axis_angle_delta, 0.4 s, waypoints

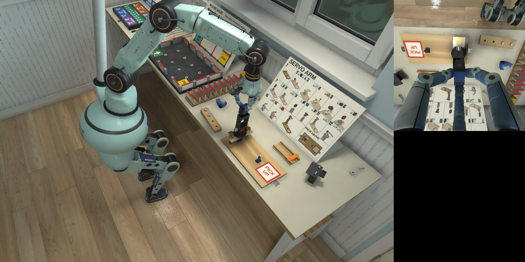R 387 -371 974, -1 1 -100, 37 93 0, 19, tips 0 -17 146, 15 9 146, -15 8 146. Base. Camera -144 -1023 1734, 28 60 -75, 91 -41 2

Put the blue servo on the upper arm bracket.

position: 0.1 0.0 -0.4; rotation: -0.67 0.38 -0.64 0.8; gripper: 0.4; thumb: 0.1 1.4 -0.7; index: -1.4 -1.3 -1.0; middle: 1.0 -0.7 -0.5
